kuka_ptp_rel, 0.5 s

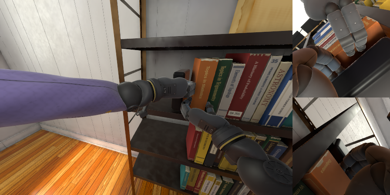R joints -16 32 -17 126 -96 -45 8, 442 -348 53, 62 -73 29, 76 65 2, 40, tips 17 12 106, 26 68 107, 7 68 107. L joints 81 -14 -101 58 -144 -24 131, 504 -317 105, 60 -80 1, 80 59 -8, 34, tips 18 -12 106, 26 -62 107, 7 -62 107. Torso joints 232. Head -28 23. Camera 264 -54 207, 81 -43 -40, -47 -88 0

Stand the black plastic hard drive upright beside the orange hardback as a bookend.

R: GRIP(25.3)
L: PTP_REL {A1 -2.60, A2 1.43, A3 5.40, A4 4.46, A5 0.00, A6 10.51, A7 -7.52}
L: GRIP(19.2)
